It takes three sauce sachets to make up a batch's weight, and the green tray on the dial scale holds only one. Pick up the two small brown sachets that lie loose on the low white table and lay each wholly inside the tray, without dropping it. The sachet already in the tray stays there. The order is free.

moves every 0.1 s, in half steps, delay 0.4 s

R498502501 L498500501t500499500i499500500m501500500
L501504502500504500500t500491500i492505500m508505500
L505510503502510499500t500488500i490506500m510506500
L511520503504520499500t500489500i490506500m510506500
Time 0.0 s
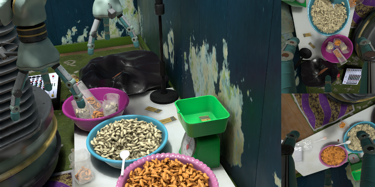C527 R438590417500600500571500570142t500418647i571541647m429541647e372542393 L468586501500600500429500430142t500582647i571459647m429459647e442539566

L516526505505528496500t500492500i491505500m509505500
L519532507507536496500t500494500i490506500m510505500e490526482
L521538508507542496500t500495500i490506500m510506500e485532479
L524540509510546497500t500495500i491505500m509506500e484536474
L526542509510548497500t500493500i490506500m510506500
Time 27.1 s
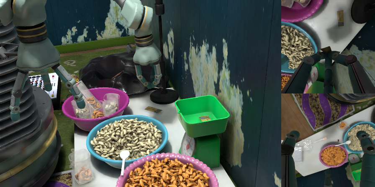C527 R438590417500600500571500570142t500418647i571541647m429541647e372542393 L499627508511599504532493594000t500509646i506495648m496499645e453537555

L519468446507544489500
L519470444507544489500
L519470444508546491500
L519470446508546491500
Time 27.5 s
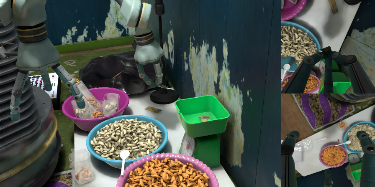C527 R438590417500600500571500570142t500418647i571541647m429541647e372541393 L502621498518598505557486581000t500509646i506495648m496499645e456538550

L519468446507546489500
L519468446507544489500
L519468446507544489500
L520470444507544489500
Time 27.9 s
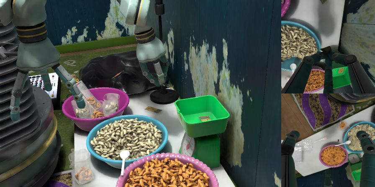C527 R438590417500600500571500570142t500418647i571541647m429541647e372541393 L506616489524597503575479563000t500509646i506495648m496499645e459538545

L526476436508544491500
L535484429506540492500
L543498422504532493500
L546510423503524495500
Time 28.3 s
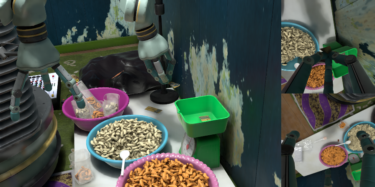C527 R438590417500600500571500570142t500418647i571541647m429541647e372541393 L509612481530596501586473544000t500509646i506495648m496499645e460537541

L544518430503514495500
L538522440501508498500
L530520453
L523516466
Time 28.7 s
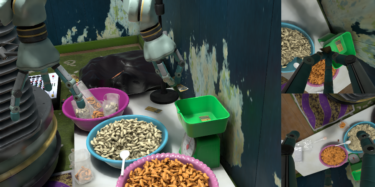C527 R438590417500600500571500570142t500418647i571541647m429541647e372541393 L515609469534594497592468524000t500509646i506495648m496499645e463538533

L513510479
hold
L501502498
hold
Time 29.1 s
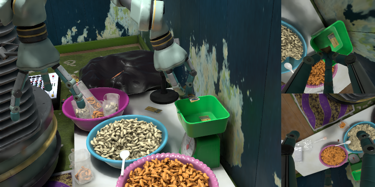C527 R438590417500600500571500570142t500418647i571541647m429541647e372541393 L521613460534594497593467519000t500509646i506495648m496499645e464541520

hold
hold
hold
hold
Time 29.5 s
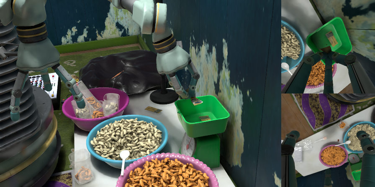C527 R438590417500600500571500570142t500418647i571541647m429541647e372541393 L523614458534594496592467519000t500509646i506495648m496499645e464541516

L498498501
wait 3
L504514501
L511530501
L518550499
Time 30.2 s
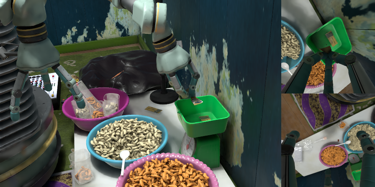C527 R438590417500600500571500570142t500418647i571541647m429541647e372541393 L523614458535594496592467519000t500509646i506495648m496499645e464541516

L524560497499500498500
L526566496
L527566498
L523560499
L521550500
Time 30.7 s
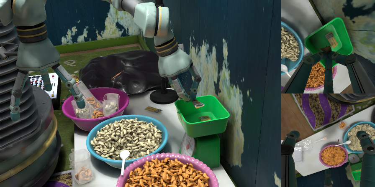C527 R438590417500600500571500570142t500418647i571541647m429541647e372541393 L525619458534594496592467519000t500509646i506495648m496499645e463542512

L515540500
L510528499
L504516501
hold
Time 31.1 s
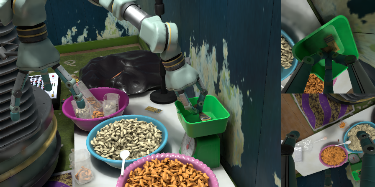C527 R438590417500600500571500570142t500418647i571541647m429541647e372541393 L529628457535594496592466519000t500509646i506495648m496499645e461544503

hold
hold
Li489508492m508503496
Lt500497498i494505495m503500498
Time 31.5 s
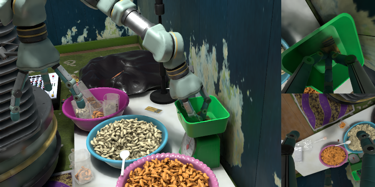C527 R438590417500600500571500570142t500418647i571541647m429541647e372541393 L531634457535594496592466519000t500509646i506495648m496499645e460543494

Lt500505499i504499497m493495500
Lt500510500i511495498m487491501
Lt500511501i511494500m487491502
Lt500508501
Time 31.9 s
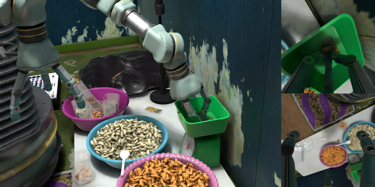C527 R438590417500600500571500570142t500418647i571541647m429541647e372541393 L531634457535594496592466519000t500509646i506495648m496499645e460543493

Lt500503500
Lm499499500
hold
hold
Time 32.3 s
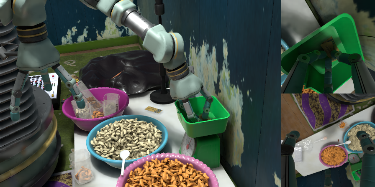C527 R438590417500600500571500570142t500418647i571541647m429541647e372541393 L531634457535594496592466519020t500519647i515491646m485491646e460543493

hold
hold
L492482500
L484460501
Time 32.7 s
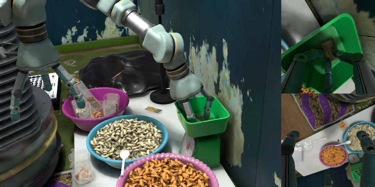C527 R438590417500600500571500570142t500418647i571541647m429541647e372541393 L531634457535594496592466519025t500521646i517490647m482490647e460543493

L473432502
L466412506t500497500i496503500m503502500
L455400518500496500500t500496500m504502500
L448402535499490502500t500496500i495503500m504502500
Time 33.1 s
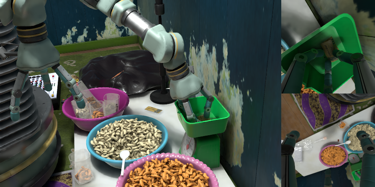C527 R438590417500600500571500570142t500418647i571541647m429541647e372541393 L530633457535594496592466519025t500521646i517490647m482490646e460544498

L448434568495478506500t500496500i495503499m504502500
L453474598494466508500t500496500i495503500m504502500
L456510622493458511500t500496500i495503500m504503500
L458524630491454513500t500496500i496502500m504503500
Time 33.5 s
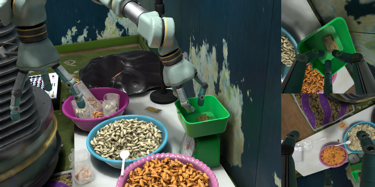C527 R438590417500600500571500570142t500418647i571541647m429541647e372541393 L526621458535593496592466519020t500519646i515491647m484491647e462543511

L459528632491454513500t500496500i495503500m504503500
L461528631491454511500t500496500i495503500m505502500
L461530631493454511500t500496500m505502500
L461530633493454511500t500496500m505503499
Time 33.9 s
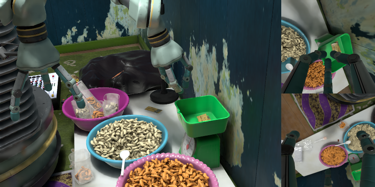C527 R438590417500600500571500570142t500418647i571541647m429541647e372541393 L517614475532595500588470537008t500513646i509495647m489494647e461540534

L461536631493456511500t500495500m504502499
L461542631493458511500t500498499i495503497m504502498
L461556625493464511500t500496498i492504496m507504497
L465568619494470508500t500496497m507504496e468494547
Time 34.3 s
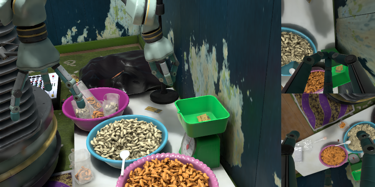C527 R438590417500600500571500570142t500418647i571541647m429541647e372541393 L510619496525597503577478561001t500509647i506497648m493496648e458535550

L468580608497480505500i493504496
L471590597499486502500
L474588579
L480582565500496500500
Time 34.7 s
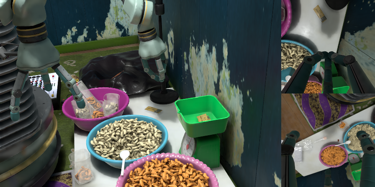C527 R438590417500600500571500570142t500418647i571541647m429541647e372542393 L505625515519598503563485576000t500508647i506497648m493496648e455531559

L483566547
L490550535
L494528521i494503496
L497514509
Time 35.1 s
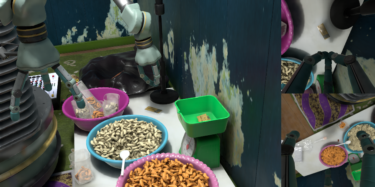C527 R438590417500600500571500570142t500418647i571541647m429541647e372542393 L499640533516599504555488582000t500508647i506497648m494497647e448536562

Lt500496498
Lm506503496
hold
Li494504497m505503497
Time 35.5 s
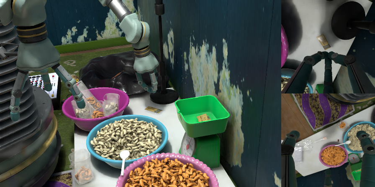C527 R438590417500600500571500570142t500418647i571541647m429541647e372542393 L498648538516599504555488583000t500508647i506497648m494497647e446540561

L500510500
L500526500
L500546500
L498564499
L498570501499500502500i495503496
L500570500
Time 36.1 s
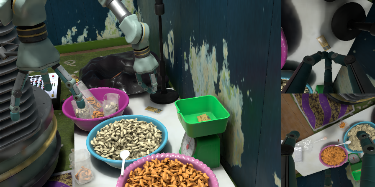C527 R438590417500600500571500570142t500418647i571541647m429541647e372542393 L498649539516599504555488582000t500508647i506497648m493497647e446540561

L501560502
L500548500
L498532501
hold
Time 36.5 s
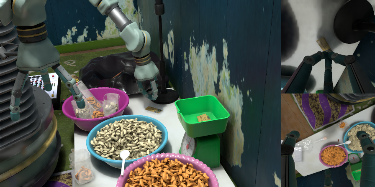C527 R438590417500600500571500570142t500418647i571541647m429541647e372542393 L497659539516599503555489583000t500508647i506497647m493497647e444550550

L500508500
hold
Lt500497498
hold
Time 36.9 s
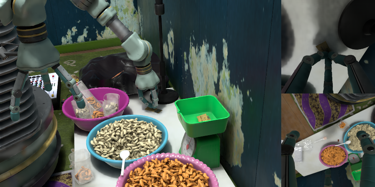C527 R438590417500600500571500570142t500418647i571541647m429541647e372542393 L497666539515599503555489583000t500508647i506497647m493497647e444554542

Li495503497
L500506500
L500510500
L500512500
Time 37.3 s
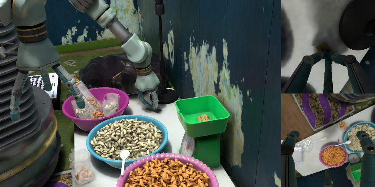C527 R438590417500600500571500570142t500418647i571541647m429541647e372542393 L497667539515599503555489582000t500508646i506497647m493497647e444555541

L500512500t500495498i491505496m507504496
Lt500492496i487507493m511507493
L500500500
Lt500492496m511506493
hold
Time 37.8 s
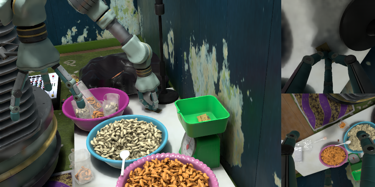C527 R438590417500600500571500570142t500418647i571541647m429541647e372542393 L497668539515599503555489583000t500508646i506497647m493497647e444556538

hold
Lt500491496i487507493m512506493
hold
L501502502
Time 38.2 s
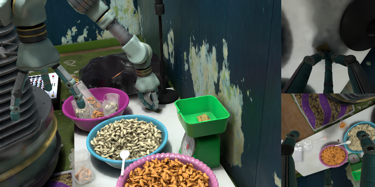C527 R438590417500600500571500570142t500418647i571541647m429541647e372542393 L497668538515599503555489583000t500508646i505498647m494498647e444556538

L499504502500504500500
L495506504501508502500
L491506505501514504500
L489506505502518506500m513506493
L485504507502522508500
L483504507502524508500
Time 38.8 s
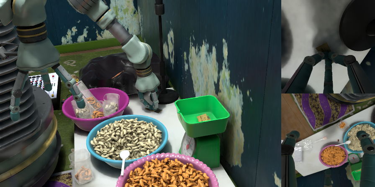C527 R438590417500600500571500570142t500418647i571541647m429541647e372541393 L497668539515599503556489582000t500508647i505498647m493497647e444556538

L480504510503526510500
L481504508500526508500
L482504510500524508500
L484504509500522506500
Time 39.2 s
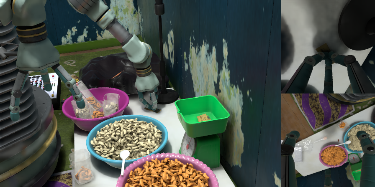C527 R438590417500600500571500570142t500418647i571541647m429541647e372541393 L496668539513599503563490577000t500508647i504498647m493498647e444556538

L487504506502518506500
L489504505501514504500
hold
hold
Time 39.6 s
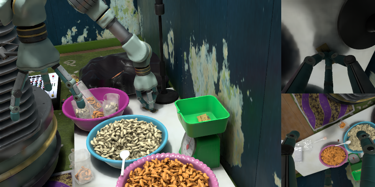C527 R438590417500600500571500570142t500418647i571541647m429541647e372542393 L494668540509600502574492567000t500508647i504498647m493498647e444556539

hold
L500500500
L498490501
L496478501501500502500m512505493
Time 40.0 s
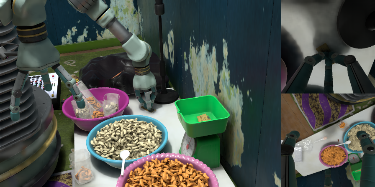C527 R438590417500600500571500570142t500418647i571541647m429541647e372542393 L492668541507600501579494560000t500508647i504498647m493498647e443556540

L492464500499498504500t500499498i496502496m505501496
L489456499498494507500t500513500i511493499m490493499
L487458498497492509500t500521500i521487499m480487499
L489464497499494509500t500521500i521487500m480487500
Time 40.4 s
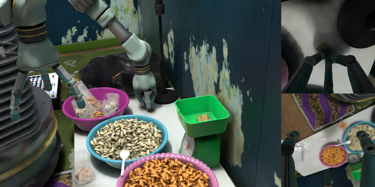C527 R438590417500600500571500570142t500418647i571541647m429541647e372542393 L492666541506600502580494560000t500508647i505498648m493498647e443554543

L493478498498496507500
Lt500506500
hold
hold
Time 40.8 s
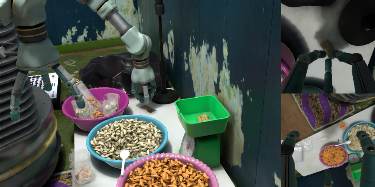C527 R438590417500600500571500570142t500418647i571541647m429541647e372541393 L490660541503600501578497563025t500523647i516491646m483490646e443550551

Li501500500
hold
L501508498500502500500
L503518497500506500500
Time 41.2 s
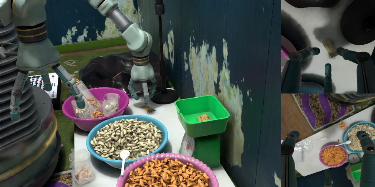C527 R438590417500600500571500570142t500418647i571541647m429541647e372542393 L490658541500600500577500563048t500532647i527484647m472484646e444548554

L503534497500508500500
L504546499
L502550499
L500544500
L498532499
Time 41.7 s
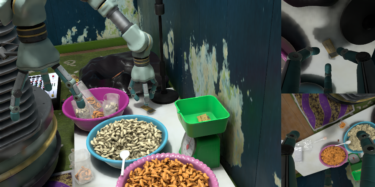C527 R438590417500600500571500570142t500418647i571541647m429541647e372542393 L490660541500600500578500562048t500532647i528484647m472484646e444549552

hold
hold
hold
hold
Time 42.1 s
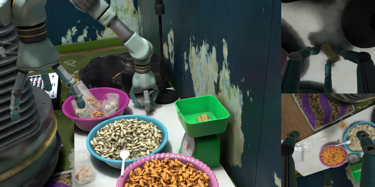C527 R438590417500600500571500570142t500418647i571541647m429541647e372542393 L490667541500600500580500561048t500532647i528484647m472484646e444555540

hold
hold
L502502501
L502504501
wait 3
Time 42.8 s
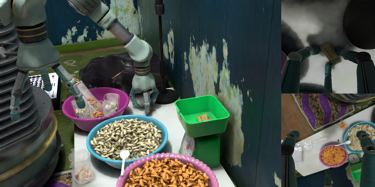C527 R438590417500600500571500570142t500418647i571541647m429541647e372541393 L490668540500600500580500561048t500532647i528484647m472484646e445556534

hold
hold
hold
Lm500501501
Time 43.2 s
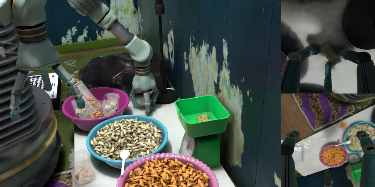C527 R438590417500600500571500570142t500418647i571541647m429541647e372541393 L490668541500600500580500561048t500532647i528484646m472484646e446556532

hold
Lt500496500i497502500m503502500
L500504500t500495500i496502500m504503500
Lt500495500i496502500m504503500
Lt500495500i496502500m504503500
Lt500495500i496502500m504503500
Lt500495500i496502500m504502500
Lt500495500i496502500m504502500
L500506500t500495500i496502500m504502500
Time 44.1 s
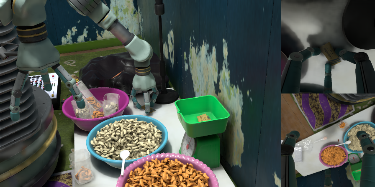C527 R438590417500600500571500570142t500418647i571541647m429541647e372541393 L490668541500600500580500561041t500528647i525486646m475486646e446556532

Lt500495500i496503500m504503500
Lt500495500i496503500m504503500
L496504499500500500500t500495500i496503500m504503500
Lt500499500i496503500m505503500
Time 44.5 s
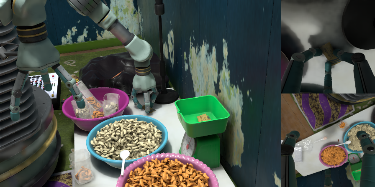C527 R438590417500600500571500570142t500418647i571541647m429541647e372541393 L490668541500600500580500561031t500522647i521488647m479488647e446556532

Lt500501500i495503500m505503500
Li495503500m505503500
Li495503500m505503500
Li495503500m505503500
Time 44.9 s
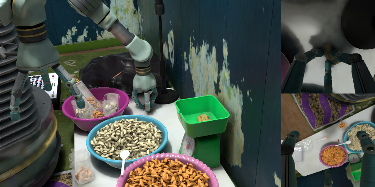C527 R438590417500600500571500570142t500418647i571541647m429541647e372541393 L491668540501600500580499561020t500516647i516491647m483490647e446556532

L498504501i495503500m505503500
Li495503500m505503500
L498502501i495503500m505503500
Li495503500m505503500
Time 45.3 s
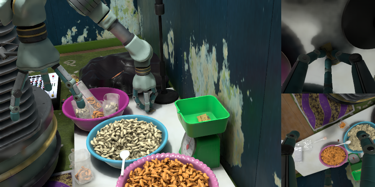C527 R438590417500600500571500570142t500418647i571541647m429541647e372541393 L490668540501600500580499561014t500518647i512494647m488493647e446556532

L499504502i494503499m506503499
Li494503499m506503499
Lt500497499i495502497m505503497
Lt500493497i491505494m509505494
